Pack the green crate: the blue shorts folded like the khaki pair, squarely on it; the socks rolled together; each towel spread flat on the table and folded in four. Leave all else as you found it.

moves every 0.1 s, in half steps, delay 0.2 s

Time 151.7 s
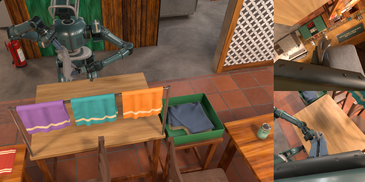C544 R385740592558581492486500401005e297734628 L383804608404518478503429430004e489793673

R507510483499492498500 L500496500464504498500
R507510483499492496500 L500494500463504499500
R507510483499490496500 L500496500463504499500
R507510483500490497500 L500496500463504499500
R509510484499492498500 L500496500463504499500
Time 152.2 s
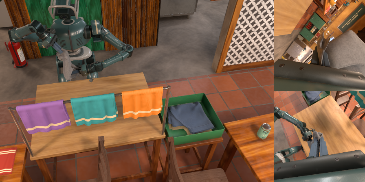C544 R386742587561579496493500400005e300737626 L383803608403512477498410457004e488800675

R509510484499492498500 L500494500463502499500
R507512483500492497500 L500494500463502499500
R507512483500492497500 L500494500463504499500
R506512484500492497500 L500494500464504498500
R506512484499490496500 L498494501464502498500
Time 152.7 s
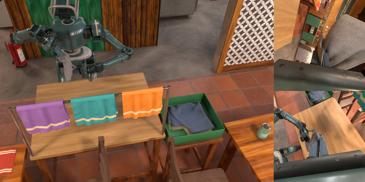C544 R389745583563578501501501400005e304740624 L383802608403506477496401489004e486807677

R506514484499490496500 L498494501463502496500
R509516484499492498500 L500496500462502495500
R509516484499492498500 L500494500464500494500
R509514484500492497500 L500494500464500494500
R507516483500492497500 L500494500464500494500
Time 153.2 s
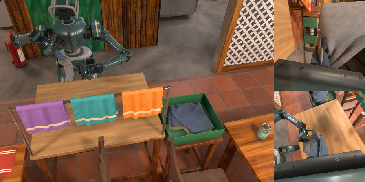C544 R390749579564576506509500400005e308743621 L383801608402502478493403522004e484811678

R509518484500490497500 L500496500464500494500
R507516485500490497500 L500494500464500494500
R505516487500492497500 L500494500464500494500
R505516487500492497500 L500494500463500492500
R505518489500492497500 L500494500465500492500
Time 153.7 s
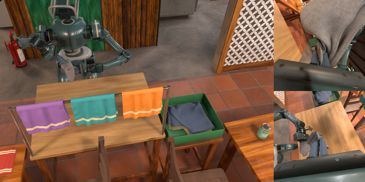C544 R392753574566574511517500401005e314746620 L383799608402501478487416552004e482815678

R503512493 L498496501478502496500
R500504497
L500500500
hold
hold
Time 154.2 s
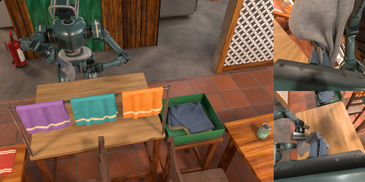C544 R393756573566573514520500402005e316748619 L383798608402500479485428568004e481816678

R500500500500498500500
hold
hold
R500500500
hold
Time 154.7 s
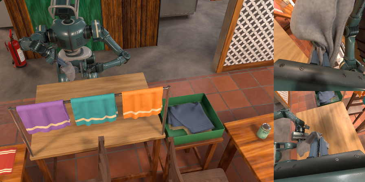C544 R393756573566573515521500402005e316748619 L383798608402500479485428568004e481816678

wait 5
R501506494 L500498500486500498500
R502514489499498498500 L500496500471498493500
R504520488 L500494500464498494500e498504501
R502520486500498497500 L500494500464500494500
R504520488500500497500 L500494500463500492500
R504520488500500497500 L500494500463500492500
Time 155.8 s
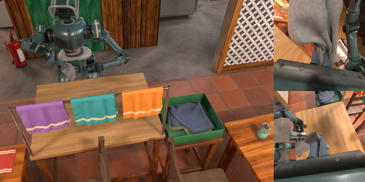C544 R394759571567573515522500402005e318750618 L383797608402500478482443580004e481817678

R502522489500500497500 L500494500463500492500
R500522490500500497500 L500494500464500491500
R500522493500500497500 L500496500464500491500
R500520493500500497500 L500494500464500494500
R501522494500500497500 L500494500464500494500
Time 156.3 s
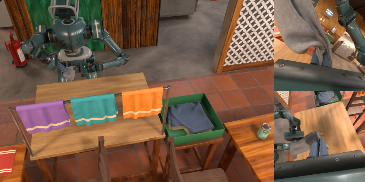C544 R394764568569571515522500402005e317753617 L383796608402500478479474594004e479819678

R502522496500498497500 L500494500464500491500
R502522499 L500494500464500491500
R500522497500500497500 L500494500463500492500
R499522498 L500496500464500494500
R499522498500500497500 L500496500465500492500
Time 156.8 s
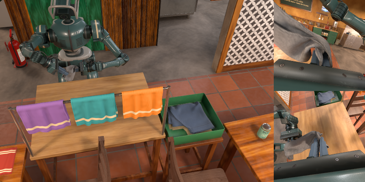C544 R395770567570570516522500403005e315757616 L383794608402500478478507597004e477821678

R502524499500500497500 L500494500464500491500
R502524499500500497500 L500494500463498492500
R499522498500500497500 L500494500463500492500
R499522498500500497500e487510499 L500494500464500494500
R500522500500500497500e487508499 L500494500465500492500
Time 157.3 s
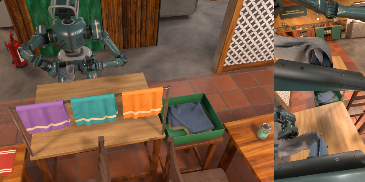C544 R395776566572568516522500402005e312761615 L383793608402500478480540589004e475823678

R500522500500498497500 L500496500464500491500
R498522501500498497500 L500494500463500492500
R500522503500500497500 L500494500463500492500
R499522506500500497500 L500494500464500494500
R499520506500500497500 L500494500463498492500
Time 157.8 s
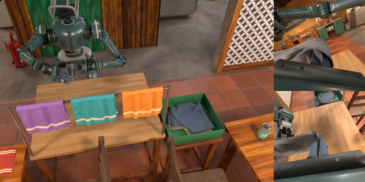C544 R395782566573566517522500403005e309764614 L383792608402500478484568572004e473825677

R497522507500500497500 L500496500464498491500
R499522508502500496500 L500494500464500491500
R497520509 L500494500465500492500
R498520511500498497500 L500494500464500494500
R498520511499500496500 L498496501463500492500
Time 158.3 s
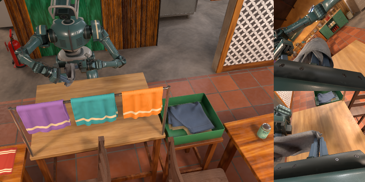C544 R394787568575564517522500402005e304768614 L383790608402500478490588546004e471827677

R498518511 L500494500463500492500
R498518511500500497500 L500494500464500491500
R498518511 L500494500464500491500
R498516511500498497500 L500494500463500492500
R496516512 L500494500464500494500
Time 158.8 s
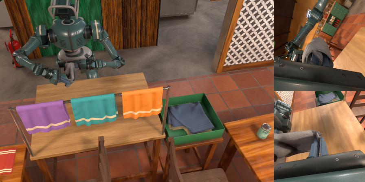C544 R394792571577562517522500402005e300772615 L383789608402500478497599515004e469828676

R496516515500500497500 L500494500464500494500
R497516517500500497500 L500494500464498491500
R496516515500500497500 L500496500464498491500
R497514517500500497500 L500494500463500492500
R495514518500500497500 L500494500464500494500
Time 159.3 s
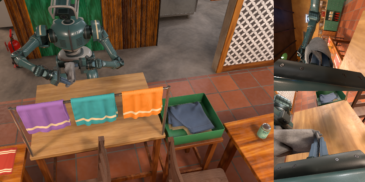C544 R393797574578560517522499402005e295775615 L383788608403500478504598482004e467829675

R495512518500498497500 L498494501465500492500
R496510515500498497500 L498496501471500493500
R498508511 L500496500479500495500
L502498499489500498500
hold
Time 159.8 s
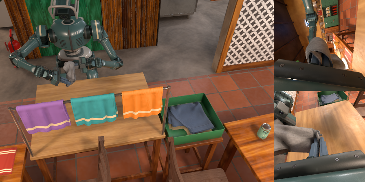C544 R392800579580558518522499403005e291778617 L383786608402500478510588454004e466830675

hold
hold
hold
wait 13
R499512506500500497500
R501524512501500494500
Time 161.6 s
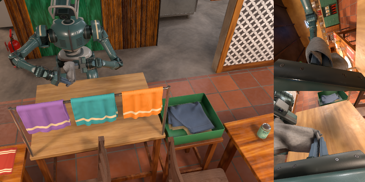C544 R392800579580558518522500403005e291778617 L383786608402500478511587452004e466830675

R500538517503500491500
R499546523504500488500
R499546523504502488500
R498540521502502489510
R498532521503500491507e481520511
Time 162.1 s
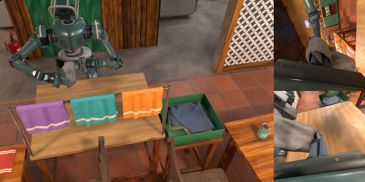C544 R392809584584550519522500402005e286786619 L383786608402500478511587452004e466830675

R498528521503500491518e484522511
R497522519501500492500e485520510
R494518519501500492526
R486512515502500486500
R477504509503500481518
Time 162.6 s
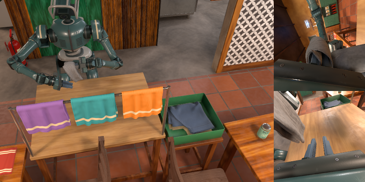C544 R391816589588543519521500402030e281792622 L383786608402500478510587452004e466830675

R459502504504500478500
R446500503506498477509
R442500504503498476500
R444502507500498476500
R448504512494498475500
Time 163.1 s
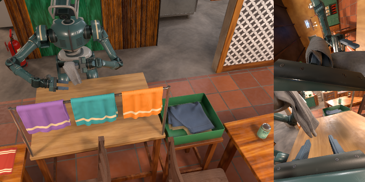C544 R380817590595524521521500402056e272800629 L383786608402500478511587452004e466830675

R451506514490498475503
R455508519487498478500
R457510523488498479500
R463508521490498482500
R474506516494498487500
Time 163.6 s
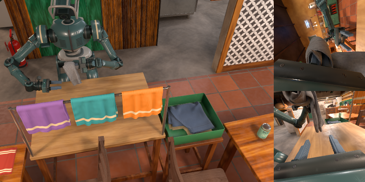C544 R367818594598506521521487403059e264807639 L383786608402500478510587452004e466830675

R489504508497500492500
R497502502
hold
hold
hold
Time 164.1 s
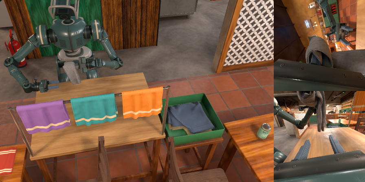C544 R364819596598500521520483404059e263809642 L383786608402500478511587452004e466830675

hold
hold
hold
hold
hold
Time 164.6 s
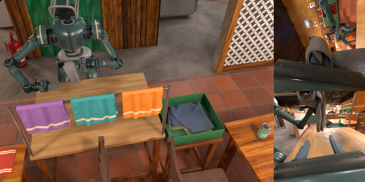C544 R364819596598500521521483404059e263809642 L383786608402500478511587452004e466830675

hold
hold
hold
hold
hold
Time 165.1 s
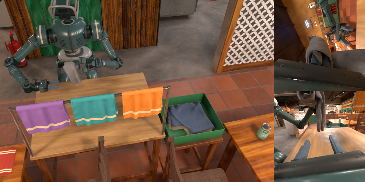C544 R364819596598500521521483404059e263809642 L383786608402500478511587452004e466830675

hold
hold
R512496499501498502503
R526492499503498500506
R542488497506500501500
